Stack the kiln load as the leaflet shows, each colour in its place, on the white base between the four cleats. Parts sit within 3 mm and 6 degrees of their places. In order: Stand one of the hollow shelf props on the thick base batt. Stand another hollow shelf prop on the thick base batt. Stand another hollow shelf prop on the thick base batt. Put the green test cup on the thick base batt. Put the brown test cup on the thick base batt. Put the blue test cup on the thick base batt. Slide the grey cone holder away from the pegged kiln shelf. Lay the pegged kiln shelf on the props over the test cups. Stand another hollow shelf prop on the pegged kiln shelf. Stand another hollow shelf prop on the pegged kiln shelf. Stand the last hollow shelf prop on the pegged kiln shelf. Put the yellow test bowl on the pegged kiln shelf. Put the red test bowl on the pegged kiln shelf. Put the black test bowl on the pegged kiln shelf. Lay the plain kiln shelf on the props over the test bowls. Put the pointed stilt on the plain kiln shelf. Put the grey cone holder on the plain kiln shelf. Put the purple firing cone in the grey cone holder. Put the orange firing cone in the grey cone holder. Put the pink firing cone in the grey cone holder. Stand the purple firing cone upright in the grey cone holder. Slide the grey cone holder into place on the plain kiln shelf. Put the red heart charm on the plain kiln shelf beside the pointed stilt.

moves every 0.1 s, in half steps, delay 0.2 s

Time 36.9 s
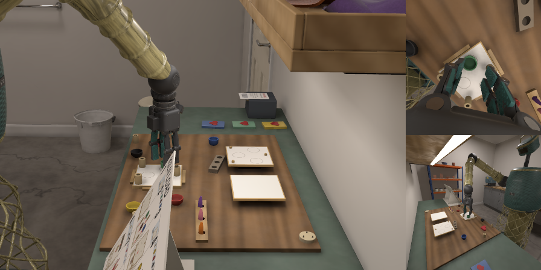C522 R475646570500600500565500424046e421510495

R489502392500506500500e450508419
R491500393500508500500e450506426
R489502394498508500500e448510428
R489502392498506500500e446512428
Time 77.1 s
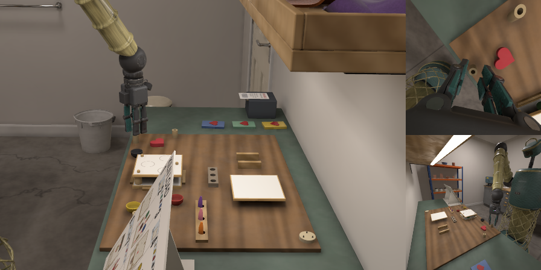C522 R446649633500600500567500425032e392499577

R498500500
R498500500
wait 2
R498514499
R497528497
R500534498
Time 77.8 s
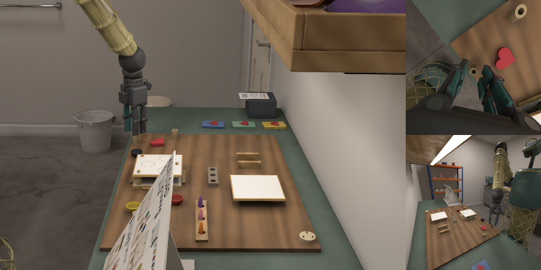C522 R446649633500600500567500426032e392499577

R502528500
R500516500
R498506500
R498502500
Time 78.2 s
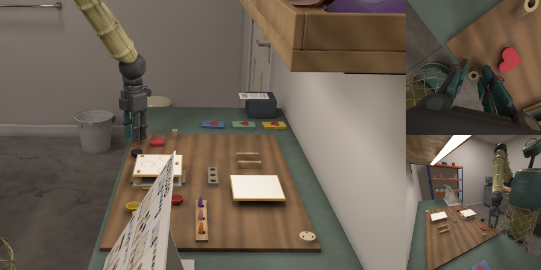C522 R446656633500600500567500426032e395503579

R500502500500500500480
hold
hold
hold
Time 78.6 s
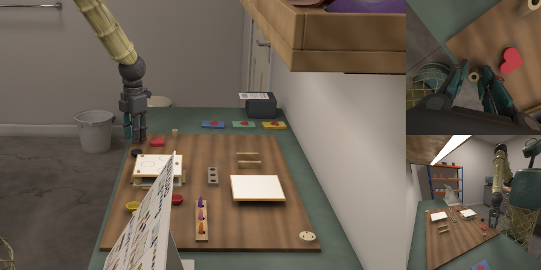C522 R446656633500600500567500425020e395503579

hold
R498500500500500500494
hold
hold
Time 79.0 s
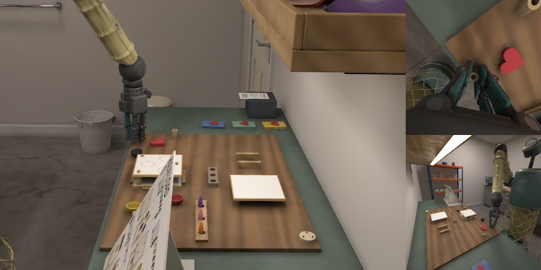C522 R446656633500600500567500425016e395503579

hold
R507484488500506500500
R516468474500512500500
R531464447500520500500
R544468426500528500500
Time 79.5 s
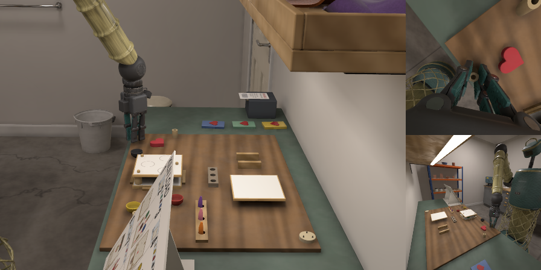C522 R447654631500600500565500424015e394501577

R552474416500534500500
R553476411500534500500
R553478411500534500500
R555476413500536500500
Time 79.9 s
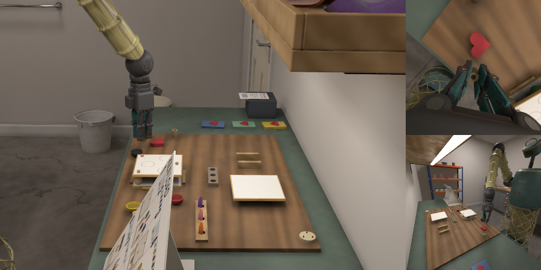C522 R456648616500600500547500412015e394498567

R555478413500536500500
R553478413498534500500e504500456
R553478411498534500500
R551480412500534500500
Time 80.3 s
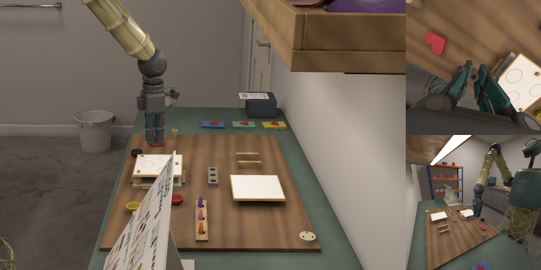C522 R468643597500600501522501402015e395498557

R552482414500534498500
R549484421500532498500
R539492437500526500500
R526500455498518500500
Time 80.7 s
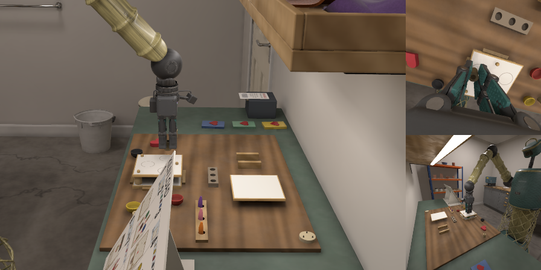C522 R479639578500600501497501400015e396499548

R513508478498510499500
R505508495
R500506502
hold
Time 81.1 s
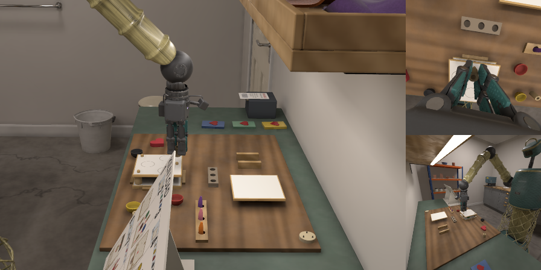C522 R484639570500600500486500401015e398501547

R498502500
hold
hold
hold
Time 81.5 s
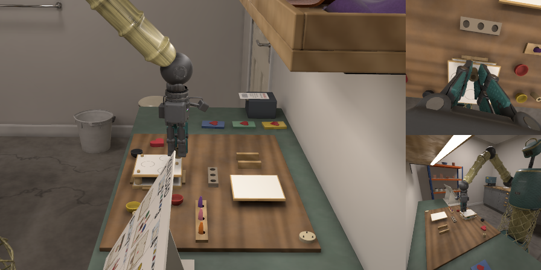C522 R484641570500600500485500401015e398501547

R498510499
R497522497
R497524497
R500520498
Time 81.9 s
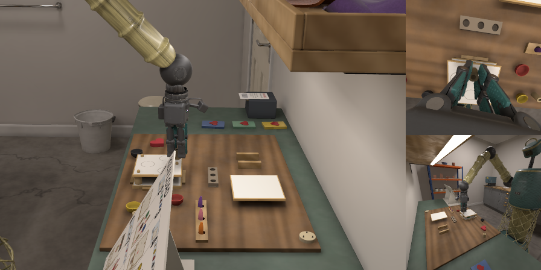C522 R484643570500600500485500401015e399502547

R500512500
R500506500500500500512
R500502500
hold
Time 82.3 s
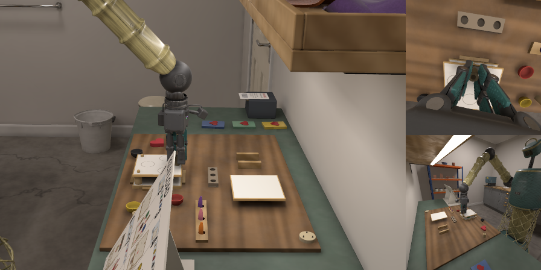C522 R484646569500600500485500401018e400504547

hold
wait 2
R498476499500502500500
R495454489500506500500
R484448461500518500500
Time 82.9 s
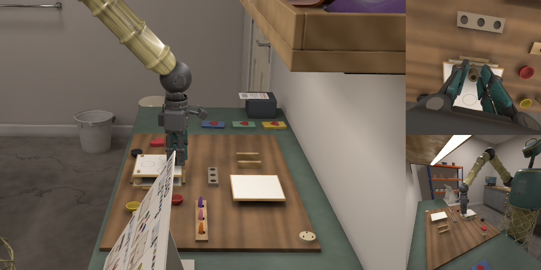C522 R484646569500600500485500401028e399503547

R473462430500528500504
R469486413502536500500
R468506409500538502500e484482459
R469516411500538502500
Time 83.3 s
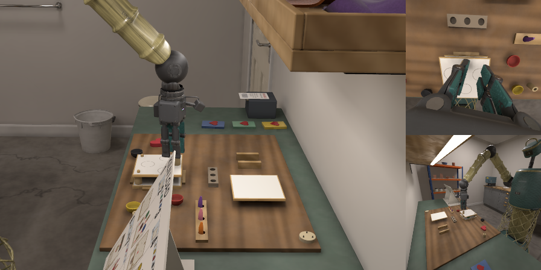C522 R480636559501600500470500405032e393495542

R471518410500538500500
R468518409500538500500
R466518409500538500500
R469520411498538500500
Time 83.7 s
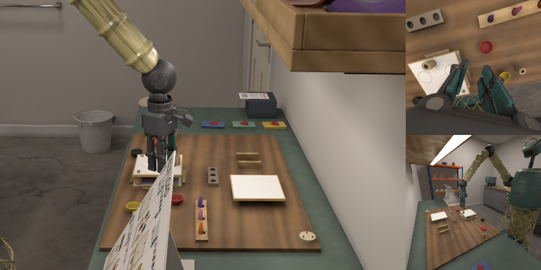C522 R475639542500600501447501415032e392493535

R469522411499538502500
R470522417500536500500
R472522424500532500500
R479522447500522500500
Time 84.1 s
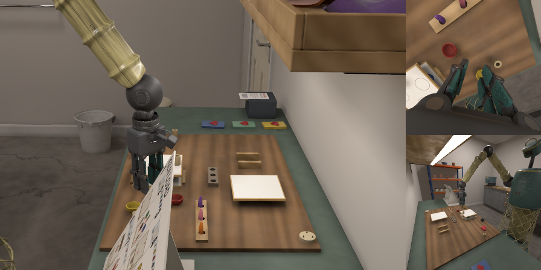C522 R467644520500600500423500436032e390493526

R489522472498512500500
R498516490
R500506500
R500500500500500500500
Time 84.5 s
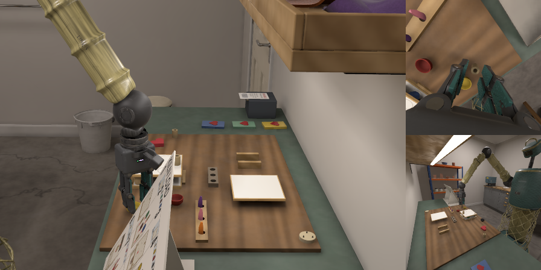C522 R463649510500600500415500448032e391496524

hold
hold
hold
hold
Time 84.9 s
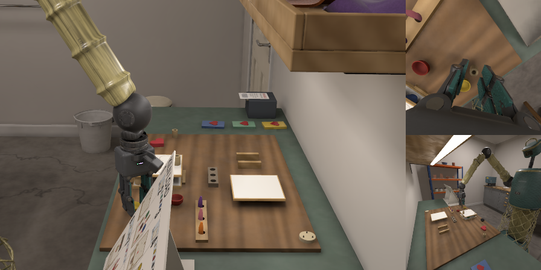C522 R463650510500600500415500448032e392496523

hold
R497512503
R495526503
R496532501
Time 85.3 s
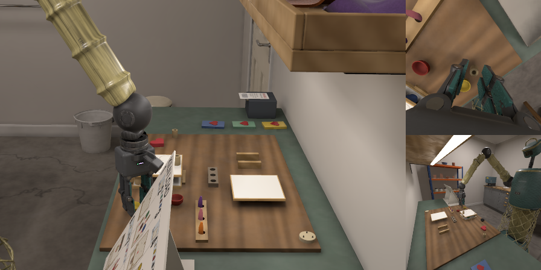C522 R463650510500600500415500448032e392496523

R498526500
R500516500
hold
hold
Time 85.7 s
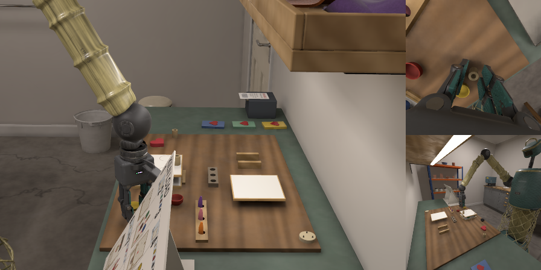C522 R463656510500600500415500448032e394500523

R499500502500500500480
hold
hold
hold
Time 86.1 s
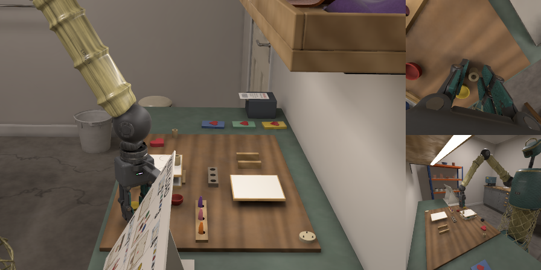C522 R463656510500600500415500448018e395500523

hold
hold
R499478506500498500495
R498458517500496500500
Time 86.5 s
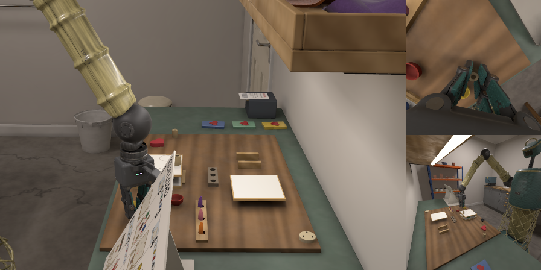C522 R463656510500600500415500448015e395500523

R497446548500488500500e474462522
R494452578498478500500e478464536
R494464596498474500500e483470549
R493478602500472500500
